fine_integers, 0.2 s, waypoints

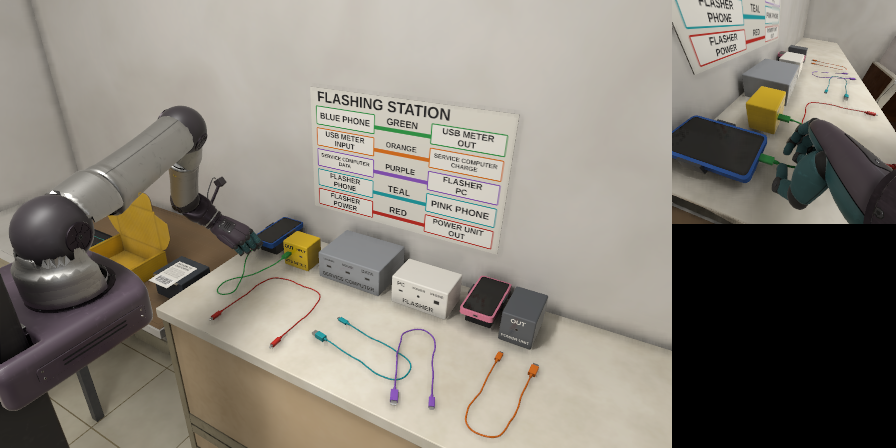R 642 150 983, 49 -4 -87, -3 -100 3, 5, tips 18 32 107, 18 62 108, 6 44 74, -10 40 66, -21 39 59. Base. Camera -261 -749 1723, 73 49 -47, 55 -84 -2
64159,14988,98291,30005,-286,7938,547,1776,3224,10681,1785,6181,10780,646,4361,7403,-966,4000,6558,-2135,3906,5941,0,0,0

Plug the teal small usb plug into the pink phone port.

60387,14899,103891,29435,-396,10672,569,1772,3180,10697,1838,6107,10792,638,4296,7376,-967,3999,6568,-2084,3874,5867,1,26,0
